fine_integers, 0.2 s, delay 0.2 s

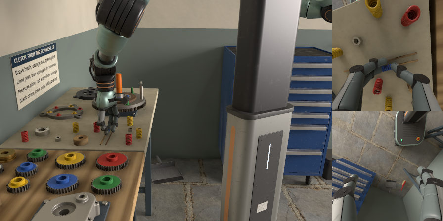R 301 -338 227, 0 0 -100, 0 100 0, 126, tips 0 -75 146, 12 74 147, -12 74 147. L 203 402 29, 2 -2 -100, -66 75 -3, 13, tips 0 16 145, 12 -10 144, -12 -19 147. Base. Camera -804 709 455, 83 -45 -32, -47 -88 1
30081,-33830,22742,-1,31395,-31,12610,0,-7492,14557,1151,7369,14672,-1152,7369,14672,20265,40156,2887,-11033,29308,-424,1289,0,1566,14479,1151,-950,14435,-1152,-1916,14687,0,0,0

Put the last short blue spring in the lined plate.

30080,-33818,22741,1,31397,-29,12610,0,-7487,14560,1152,7360,14675,-1152,7360,14675,23926,39683,7370,-16551,26525,-368,8,0,1022,14275,1151,-922,14429,-1152,-925,14394,0,0,1
